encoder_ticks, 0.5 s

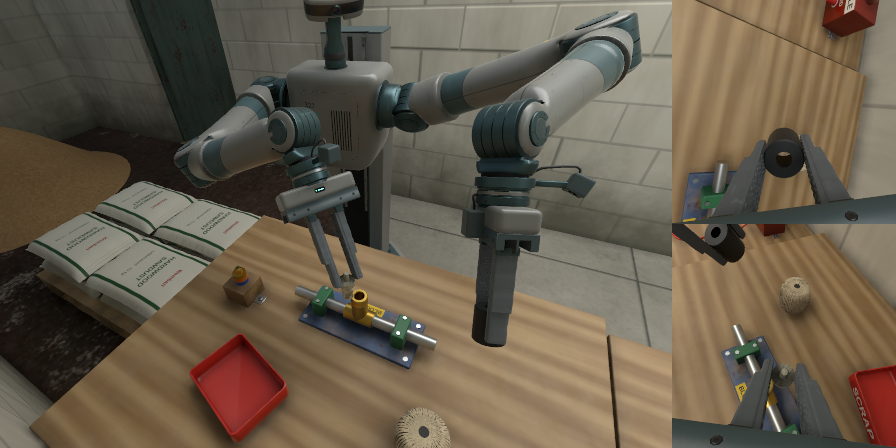R joints 87 -7 -65 80 -117 83 30, 653 272 163, 37 47 -80, 78 -62 1, 28. L joints -36 123 37 99 -87 60 140, 681 498 177, 50 12 -86, 82 24 51, 42. Torso joints 569. Base. Camera 1000 439 584, -70 -36 -62, -40 91 -7
3040,1966,1310,2955,712,2989,2387,28,1643,3444,2467,3174,1053,2736,3645,42,569,0,0,2048

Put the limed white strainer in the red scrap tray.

2990,2053,1308,2920,610,2851,2368,23,1643,3443,2464,3175,1052,2734,3646,33,570,0,0,2048
